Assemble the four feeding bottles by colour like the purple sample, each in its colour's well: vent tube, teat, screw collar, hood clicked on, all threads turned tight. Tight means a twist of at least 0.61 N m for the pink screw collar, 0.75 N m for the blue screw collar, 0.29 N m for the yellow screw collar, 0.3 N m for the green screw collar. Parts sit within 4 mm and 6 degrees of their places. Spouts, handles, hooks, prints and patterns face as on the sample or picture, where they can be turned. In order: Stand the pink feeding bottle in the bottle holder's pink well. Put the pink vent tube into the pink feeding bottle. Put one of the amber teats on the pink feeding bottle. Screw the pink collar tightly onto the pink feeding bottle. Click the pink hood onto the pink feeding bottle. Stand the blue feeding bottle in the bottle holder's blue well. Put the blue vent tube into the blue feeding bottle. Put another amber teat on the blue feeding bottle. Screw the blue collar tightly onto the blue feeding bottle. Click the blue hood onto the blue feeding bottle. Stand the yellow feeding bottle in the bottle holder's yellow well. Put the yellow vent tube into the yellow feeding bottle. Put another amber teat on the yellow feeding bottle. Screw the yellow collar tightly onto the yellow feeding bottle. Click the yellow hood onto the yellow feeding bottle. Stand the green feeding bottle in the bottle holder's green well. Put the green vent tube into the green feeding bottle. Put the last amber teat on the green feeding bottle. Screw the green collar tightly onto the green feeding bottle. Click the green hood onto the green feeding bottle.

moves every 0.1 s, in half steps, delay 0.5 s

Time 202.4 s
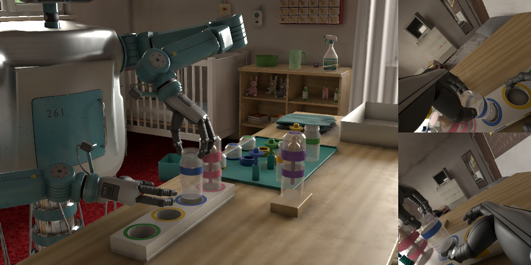C514 R475601506575526560562500422073t515503624i522590626m505590625e356586472 L493582520500600500409500540039t515481624i521427625m504428625e519517582

L500522500
L500518500
L500510500
hold
hold
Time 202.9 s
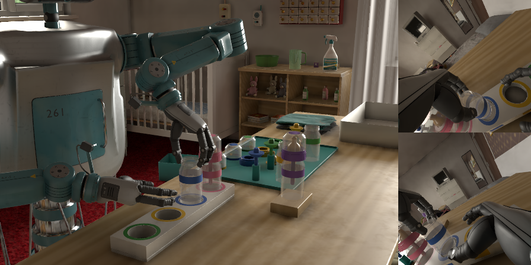C514 R475601506575526560562500422073t515503624i522590626m505590625e356586471 L493588520500600500409500541039t515481624i521427625m504428625e519521580

L500504500t501488498i500508499m500504499
L500506500t500496500i500503500m500501500
Lt500501500i500499500m500499500
L502502500t500501500i500498500m500498500
L500490500t500501500i500498500m500498500
L500472502t500502500i500497500m500497500
L504446504t500504500i500496500m500496500e500468514
L510428510t500503500e503456530
